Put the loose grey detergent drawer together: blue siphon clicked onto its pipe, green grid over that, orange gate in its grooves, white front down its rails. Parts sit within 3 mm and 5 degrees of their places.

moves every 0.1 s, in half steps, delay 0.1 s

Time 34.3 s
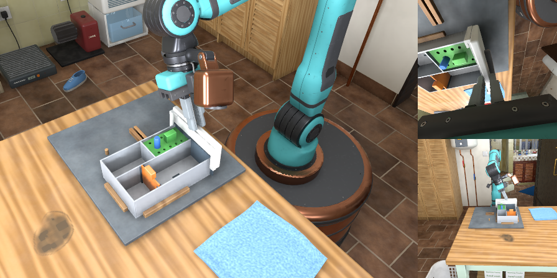C544 R505641399525592469577501564011

R501532503
R501522503
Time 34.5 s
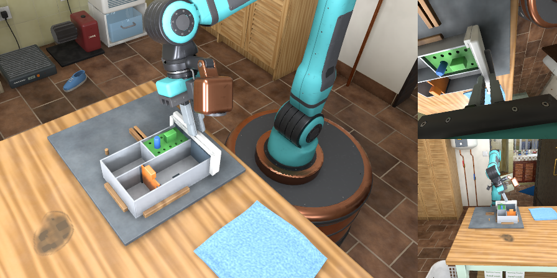C544 R505645399525592469577501563011

R502512501
hold
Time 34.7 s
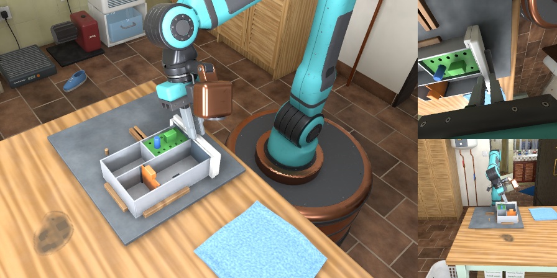C544 R505647399525592469577501563011

hold
R502502501500500500515
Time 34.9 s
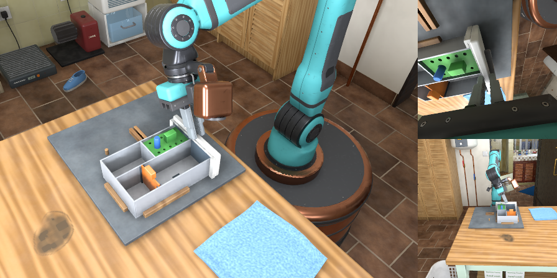C544 R505647399525592468577501563011

hold
hold
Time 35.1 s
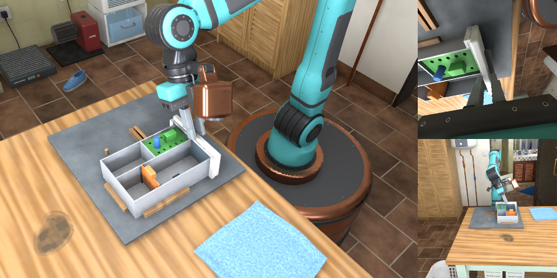C544 R505647399525592468577501563025

hold
R502494501
R502484501
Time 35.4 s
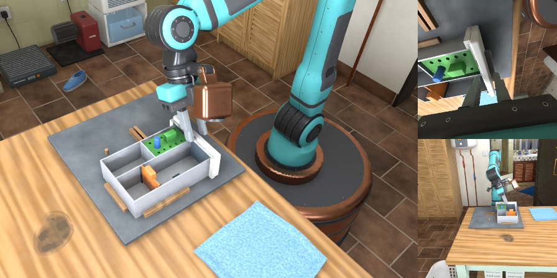C544 R505647399525592468577501563026

R501468503500500500511
R506440506
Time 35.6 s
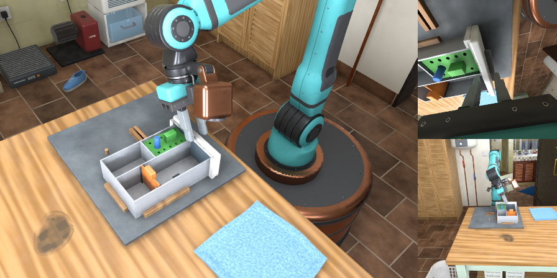C544 R505647399525592468577501563026

R510414511500500500518
R519398519
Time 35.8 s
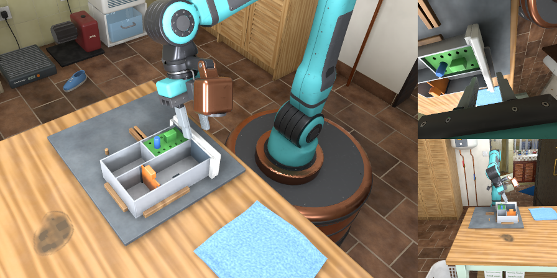C544 R505643399525592468577501563037

R525398528
R527424529
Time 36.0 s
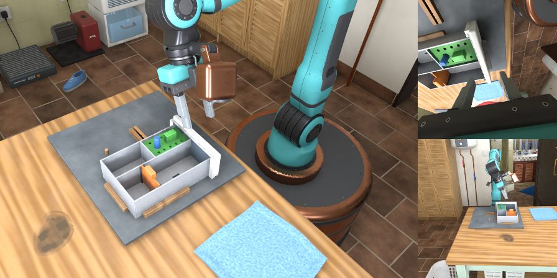C544 R506635400525592469577501563050

R523456524
R513482513
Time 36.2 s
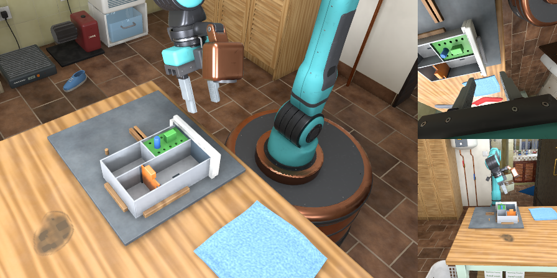C544 R508627403525592468577501563050

hold
hold
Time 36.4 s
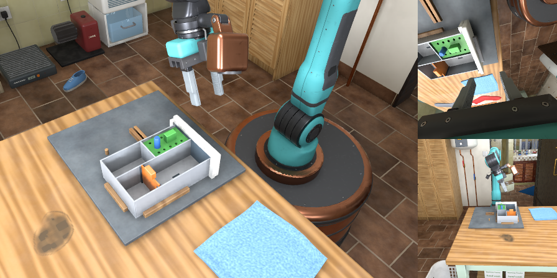C544 R510625404525592468577501563050

hold
hold
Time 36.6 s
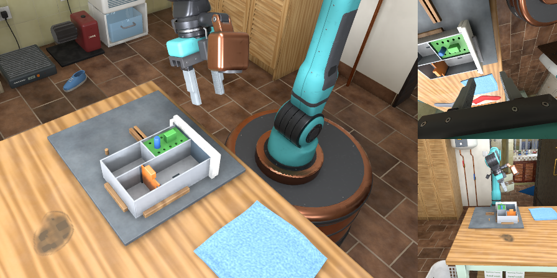C544 R510625404525592469577501563050

hold
hold
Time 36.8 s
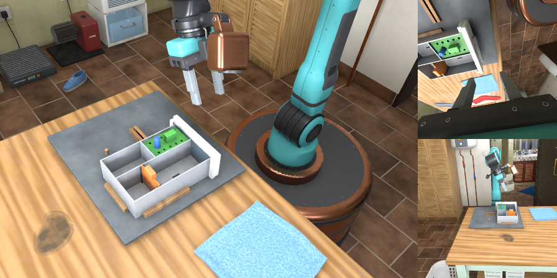C544 R510625404525592469577501563050

hold
hold
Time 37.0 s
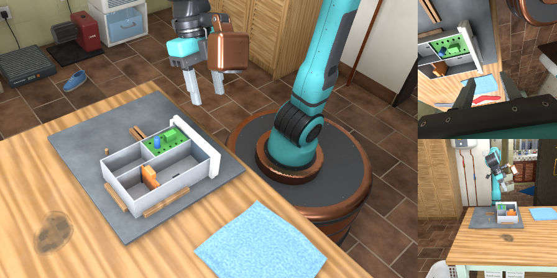C544 R510625404525592469577501563050

hold
hold
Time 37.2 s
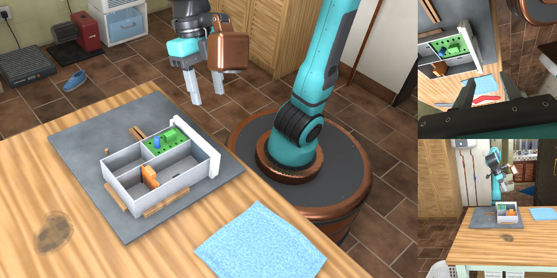C544 R510625404525592469577501563050

done
